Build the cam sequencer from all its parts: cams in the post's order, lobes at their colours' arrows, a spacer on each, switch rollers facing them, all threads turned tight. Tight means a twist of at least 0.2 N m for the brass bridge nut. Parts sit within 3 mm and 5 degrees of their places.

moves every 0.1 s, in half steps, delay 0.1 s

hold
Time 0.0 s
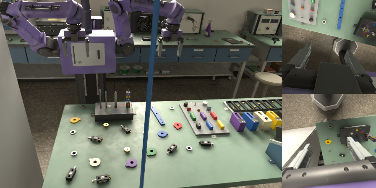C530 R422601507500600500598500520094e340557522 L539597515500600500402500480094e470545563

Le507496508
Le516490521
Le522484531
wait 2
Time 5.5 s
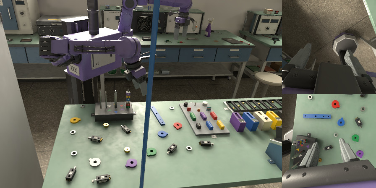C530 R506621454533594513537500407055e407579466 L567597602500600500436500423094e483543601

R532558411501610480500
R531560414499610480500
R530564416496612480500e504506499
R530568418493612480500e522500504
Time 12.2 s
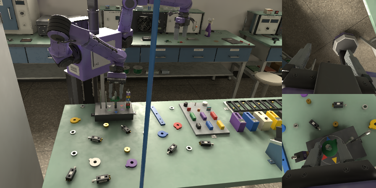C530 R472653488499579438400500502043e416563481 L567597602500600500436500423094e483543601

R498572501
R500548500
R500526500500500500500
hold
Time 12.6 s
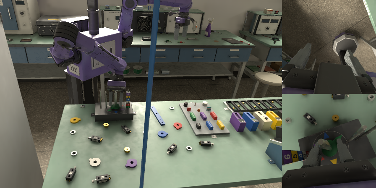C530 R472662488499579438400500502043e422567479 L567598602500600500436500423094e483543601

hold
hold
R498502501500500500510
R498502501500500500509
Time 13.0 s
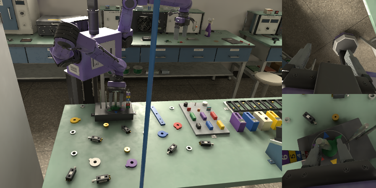C530 R472663488499579438400500502047e422567479 L567597602500600500436500423094e483543601

hold
hold
R500498500
R500492500
R500482500
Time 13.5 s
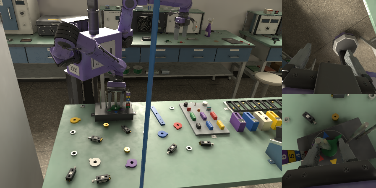C530 R472663488499579438400500502052e422567479 L567597602500600500436500423094e483543601

R500458500
R500430500
R500394500
R500370500e426444528
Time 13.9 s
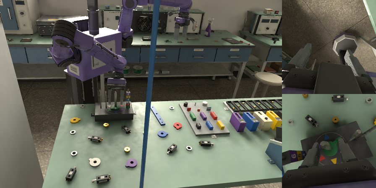C530 R472654488499579438400500502052e417563480 L567598602500600500436500423094e483543601

R500368500
R496384498
R480420486500504500500
R461452468498514501500
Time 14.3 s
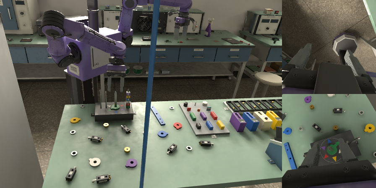C530 R471635488499579438400500502052e406556484 L567598602500600500436500423094e483543601

R433484444497536503500
R409504426496562501500
R395520416494584502500
R390530413493600504500
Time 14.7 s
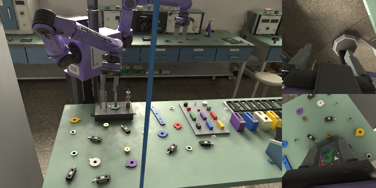C530 R460634478483578440404500527052e398557483 L567597602500600500436500423094e483543601

R388538412491608505500
R390546413492610507500
R391556415492610507500
R394564418494610508500
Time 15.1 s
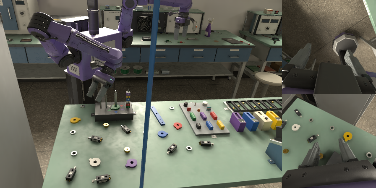C530 R443640464451576457433500574052e396561478 L567598602500600500436500423094e483543601

R400574422495610510500
R408584429495606510500
R421598437498598510500
R433610447497584508500
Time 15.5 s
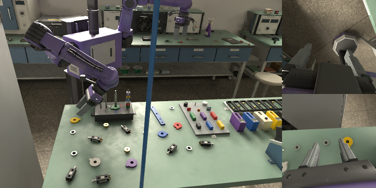C530 R429652453432573489484499599052e395570470 L567598602500600500436500423094e483543601

R452602463498558507500
R470584478498534504500
R484554490
hold
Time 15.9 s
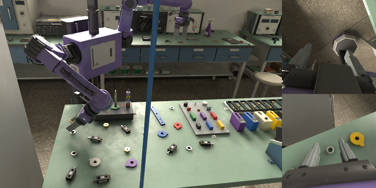C530 R423667448429570507510499600052e395581465 L567597602500600500436500423094e483543601

hold
hold
hold
R503512500499500498484
R504524502
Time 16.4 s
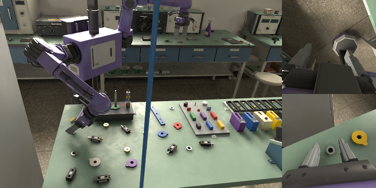C530 R423668448429570507510500599052e395582464 L567597602500600500436500423094e483543601

R504530502
R503528500
R500520500
hold
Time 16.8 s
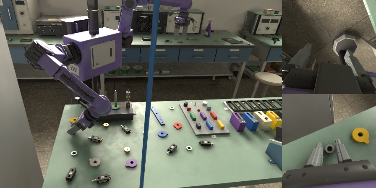C530 R423672448430571507510500599036e396584463 L567597602500600500436500423094e483543601

R500504500
hold
hold
R500500500500500500464
hold
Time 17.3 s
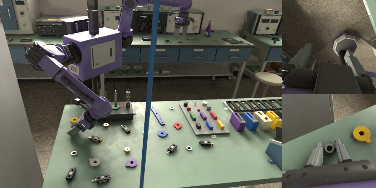C530 R423673448430571507510500599036e396585463 L567597602500600500436500423094e483543601

hold
hold
R500496500
R500492500
R503474503500498500500
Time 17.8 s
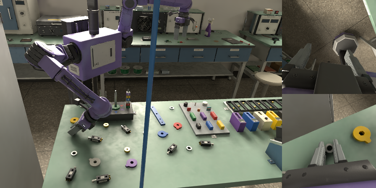C530 R423673448430571507510500599024e396584463 L567597602500600500436500423094e483543601

R509450508500496500500
R521422518500484500500
R539400532500464500500e513426539
R555392545500440500500
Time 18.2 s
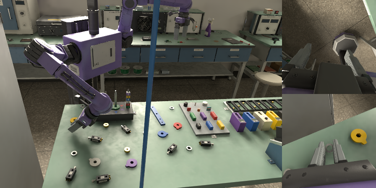C530 R425665449430571504506500600024e396578466 L567597602500600500436500423094e483543601

R567394556500422503500
R577404563500410503500
R583414571500402503500
R590422576501398502500
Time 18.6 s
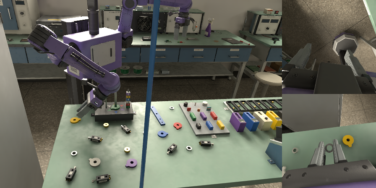C530 R435649458434571476466500594024e401565475 L567598602500600500436500423094e483543601

R597428580500394500500
R602434583500394500500
R605440586500392500500
R609448588500398500500
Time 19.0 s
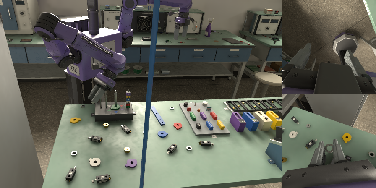C530 R450638470456571444421500562024e404557484 L567597602500600500436500423094e483543601

R611456591500406500500
R602470583500426500500
R585486570500452500500
R559498547
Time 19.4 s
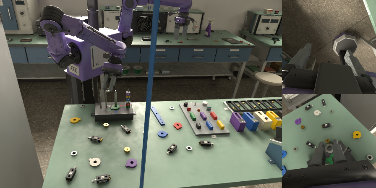C530 R466631484486570430402500519024e408553489 L567597602500600500436500423094e483543601

R534504526502490499500
hold
hold
R500500500
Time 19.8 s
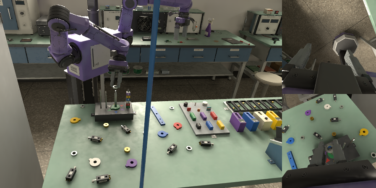C530 R472632488492570429401500511024e412553490 L567598602500600500436500423094e483543601

hold
hold
R502510499
R502522499502500499500
R500530500
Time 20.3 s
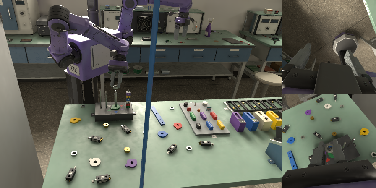C530 R472632488492570429401500512024e413554490 L567598602500600500436500423094e483543601

R500534500
R500534500
R500536500
R500544500
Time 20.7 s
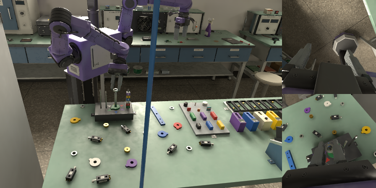C530 R472637488492571430401500511024e415556488 L567598602500600500436500423094e483543601

R500556500
R500572500e543526492
R500580500
R498586501
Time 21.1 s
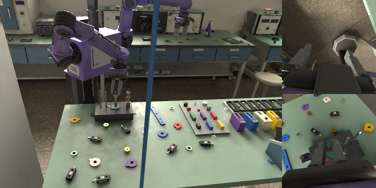C530 R472646488492571430401500512024e421559487 L567597602500600500436500423094e483543601

R498584501
R498568501
R500546500
R500526500
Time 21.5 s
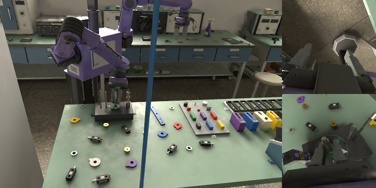C530 R472658488492571430401500511024e428565485 L567598602500600500436500423094e483543601

hold
hold
hold
R500500500501500502531
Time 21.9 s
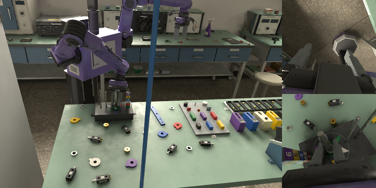C530 R472660488492571430401501511024e429566485 L567597602500600500436500423094e483543601

hold
hold
hold
hold
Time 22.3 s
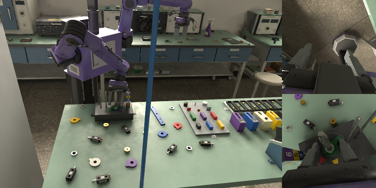C530 R472661488492571430401500511055e429566485 L567598602500600500436500423094e483543601

R500494500
R500482500
R500454500
R500420500
R500384500
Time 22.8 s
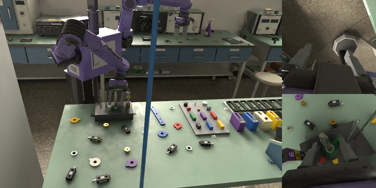C530 R472657488492571430401500511055e425563486 L567598602500600500436500423094e483543601

R500364500
R504376499
R514404498
R543444489500496500500
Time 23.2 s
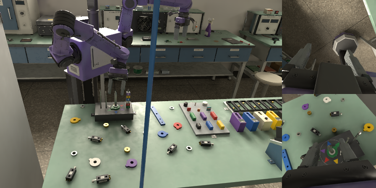C530 R472638488492571430401500511055e415555489 L567597602500600500436500423094e483543601

R578476480503490500500
R617502470506480500500
R643518463510468499500
R660530458513458499500e568546483
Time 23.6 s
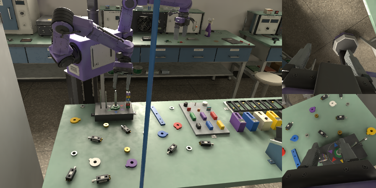C530 R484634485496573431400500506055e420557489 L567597602500600500436500423094e483543601

R666538456516452500500e567556479
R668544455516448500500
R666550456517448501500
R664556457515446502500
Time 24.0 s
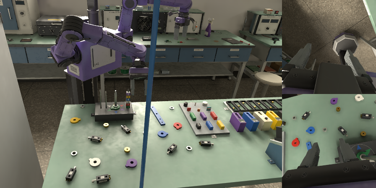C530 R509639479511578438402499482055e431566486 L567598602500600500436500423094e483544601

R664562457515446502500
R660570458514446504500
R656578460514448504500
R646592463512452505500
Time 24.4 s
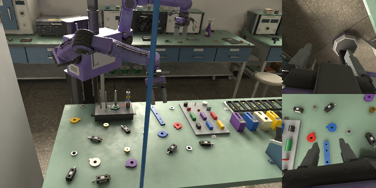C530 R534648473524583450410499456055e443581485 L567597602500600500436500423094e483544601

R630604466511460504500
R597600474507472502500
R562588483
R530558492
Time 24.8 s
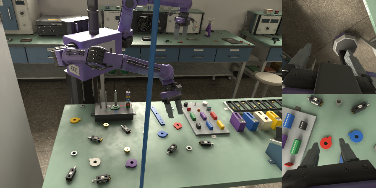C530 R553663468530587461421499439055e455600491 L567598602500600500436500423094e483544601

hold
hold
hold
hold
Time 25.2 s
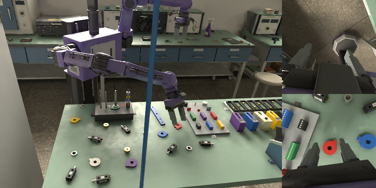C530 R555668467531587461422500437055e456603492 L567597602500600500436500423094e483544601

R500502500500498500500
hold
hold
hold
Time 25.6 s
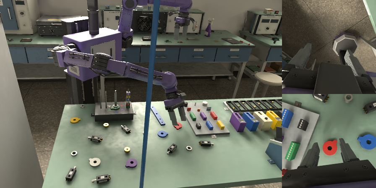C530 R556669467531587461423500437055e456603492 L567598602500600500436500423094e483544601

R501512502
R501524502
R501530502
R501528502
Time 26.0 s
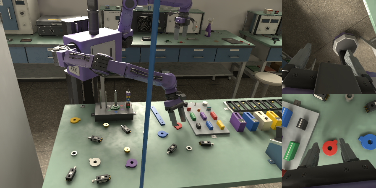C530 R556671467531587461423500437055e457605492 L567598602500600500436500423094e483544601

R501518502499500498500
R500508500
hold
hold
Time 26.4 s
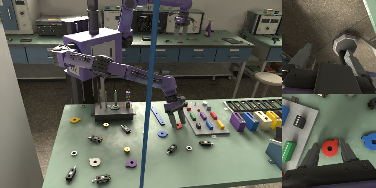C530 R556673467532586461423500437055e457606492 L567598602500600500436500423094e483544601

R500500500
hold
R500500500500500500460
R500500500500500500460
R500500500500500500460
R500500500500500500490
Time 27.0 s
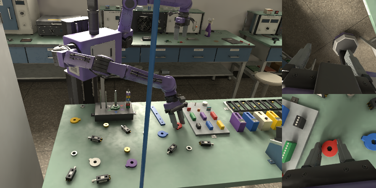C530 R556673467532586461423500437043e457606492 L567598602500600500436500423094e483544601

R500498500500500500490
R500494500500500500490
R498484501
R495460504
R491430511
R477398523
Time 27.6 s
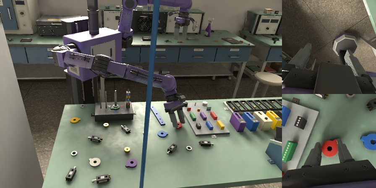C530 R556670468532586461423500437043e456603492 L567598602500600500436500423094e483544601

R462378541
R444370557
R430372575
R418382585
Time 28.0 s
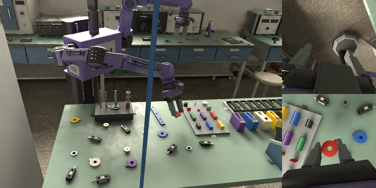C530 R550653473533586461423500437043e449587488 L567598602500600500436500423094e483544601

R410394595
R404406600e430404502
R399416607
R396426609
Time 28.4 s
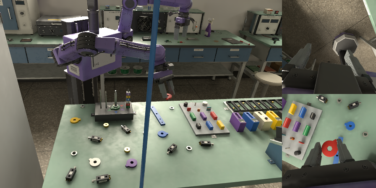C530 R537636487533586461423501437043e438572487 L567598602500600500436500423094e483544601

R393434612
R389446613
R392456610
R409476593
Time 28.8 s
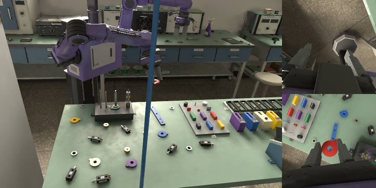C530 R521626504533586461423501437043e428562488 L567597602500600500436500423094e483544601

R431492570
R460502543
hold
hold
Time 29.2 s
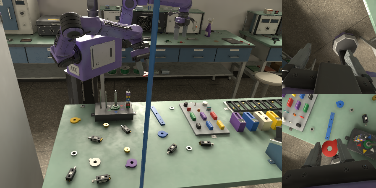C530 R510624515532586461423500437043e425559490 L567597602500600500436500423094e483544601

R497502503
hold
hold
hold
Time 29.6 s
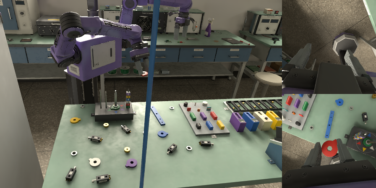C530 R510624516532586461423500437043e425559490 L567597602500600500436500423094e483544601

B506500506
B518500516
B532501528
B544502539
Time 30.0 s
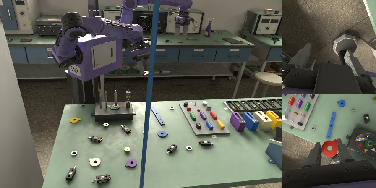C530 R516624515534586462425500434043e433559486 L570597604501600500439500421094e488544600

R510504496 L509506498 B553502548
B561503553
B566504558
L500500503 B568504561
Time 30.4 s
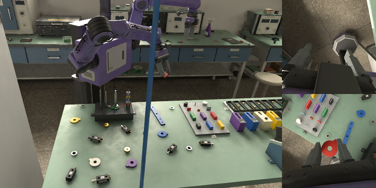C530 R547624516539586468436500423043e468559475 L587597612500600500452500413094e505544596

B567504558
B564503554
B558503550
B549502543
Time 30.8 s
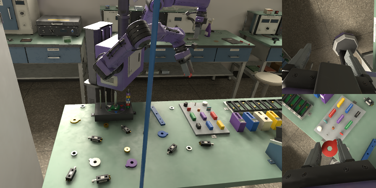C530 R579625522543587474449500414043e507559469 L603598623500600500466500406094e524544594

B538502534
L496498501 B526501521
B513501510
R493496498 L495496497 B503501498
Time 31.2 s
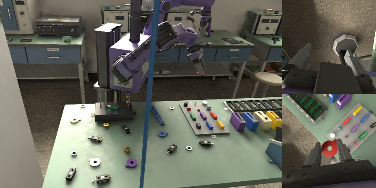C530 R593625527545587477455500411043e525559469 L610598629500600500473500404094e533544594

L495496497 B498501490
B498501482
B498501474
R503502497 B499501465
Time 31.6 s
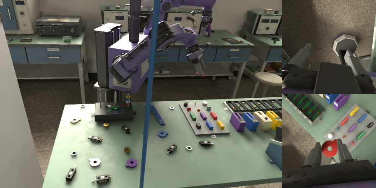C530 R590624522544586475451500413043e520559467 L612597623500600500469500405094e534544592

L503500497 B498501457
R497500497500502500500 L499498496 B498501450
B497501443
B497501436
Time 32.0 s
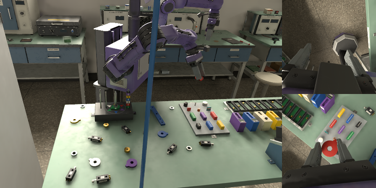C530 R583624507540586469439500421043e506559462 L619597604500600500456500410094e537544584

B496501430
R499500498 B496501426
L499498498 B496501422
L499498498 B496501419
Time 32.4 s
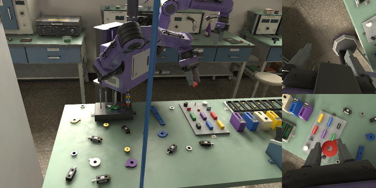C530 R568624487532586461424500436043e484559460 L624598575500600500438500422094e540544573

B496501415
B496501413
B496501412
B496501412
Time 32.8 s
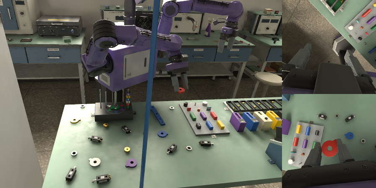C530 R547624469522586455410500456043e458559463 L622598540500600500421500439094e540544558

B496501413
B497501414
B497501416
B497501419
